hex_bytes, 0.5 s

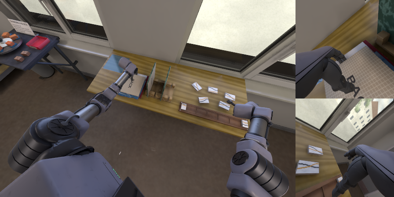R 652 647 213, 36 93 -1, 85 -32 41, 96, tips 15 -12 123, 26 105 124, 5 106 125, -16 106 122, -40 102 103. L -129 742 571, -6 98 -21, -29 -22 -93, 76, tips 15 -2 124, 25 -93 125, 5 -93 125, -11 -40 66, -27 -38 59. Base. Camera 797, 0 91 42, 100 0 0

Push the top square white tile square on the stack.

8008008008008008000008008008008008008008008008008008008008008008008099068358008008003E380080080080581180480080E806800800800800800800800800800
